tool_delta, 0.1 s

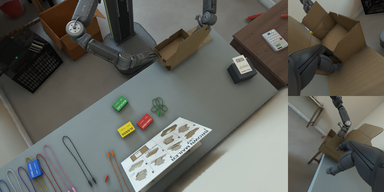R 23 1059 600, 25 96 15, 81 -29 51, 70, tips 14 8 106, 17 86 102, 4 95 99, -11 100 97, -24 96 79. L 320 1145 770, 3 100 -4, 77 0 64, 0, tips 15 -35 103, 17 -45 104, 3 -47 103, -11 -48 101, -24 -46 92. Base. Camera 1939, 1 94 33, 100 -1 0

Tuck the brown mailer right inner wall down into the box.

R488543499498501495487t500496496i501497501m500495504r500495503l500496503 L500501508500500500500t501484494i500508497m500501499r500500500l500501500 B500500500
